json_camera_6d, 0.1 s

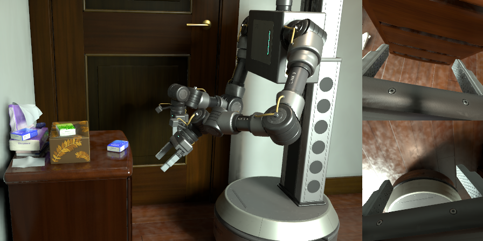R -17 81 1848, -3 96 27, -20 -27 94, 110. L -69 148 1496, -71 70 5, -20 -27 94, 110. Camera 1092, 3 -96 -27
{"right": {"position": [-0.017, 0.081, 1.848], "rotation": [-0.980, 0.026, -0.197, -0.197, -0.268, 0.943], "gripper": 0.110}, "left": {"position": [-0.069, 0.148, 1.496], "rotation": [-0.671, -0.664, -0.331, -0.199, -0.269, 0.942], "gripper": 0.110}}

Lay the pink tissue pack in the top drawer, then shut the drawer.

{"done": true}
